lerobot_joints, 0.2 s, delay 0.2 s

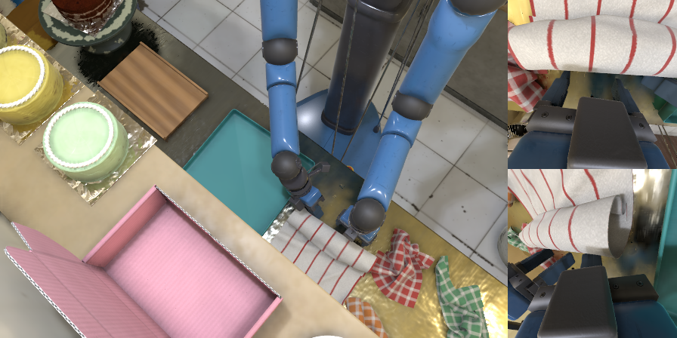R joints -34 13 73 27 -63 38, 462 147 840, 11 55 -82, -17 -81 -57, 0. L joints 7 4 93 0 -98 -17, 458 258 853, -1 -1 -100, -17 -98 1, 80. Torso joints 766. Base. Camera 769 198 2078, -25 -22 -94, -53 85 -5
{"right_j1.pos": -33.8, "right_j2.pos": 12.8, "right_j3.pos": 73.0, "right_j4.pos": 26.7, "right_j5.pos": -62.7, "right_j6.pos": 37.8, "right_grip.pos": 0, "left_j1.pos": 6.5, "left_j2.pos": 4.3, "left_j3.pos": 93.3, "left_j4.pos": 0.3, "left_j5.pos": -98.4, "left_j6.pos": -16.5, "left_grip.pos": 85, "t1.pos": 765.9, "forward.pos": 0.0, "left.pos": 0.0, "turn_left.pos": 0.0}

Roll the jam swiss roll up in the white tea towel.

{"right_j1.pos": -33.7, "right_j2.pos": 12.9, "right_j3.pos": 72.7, "right_j4.pos": 27.4, "right_j5.pos": -62.1, "right_j6.pos": 37.4, "right_grip.pos": 0, "left_j1.pos": 6.5, "left_j2.pos": 4.2, "left_j3.pos": 91.4, "left_j4.pos": 0.3, "left_j5.pos": -96.4, "left_j6.pos": -16.5, "left_grip.pos": 85, "t1.pos": 765.9, "forward.pos": 0.0, "left.pos": 0.0, "turn_left.pos": 0.0}
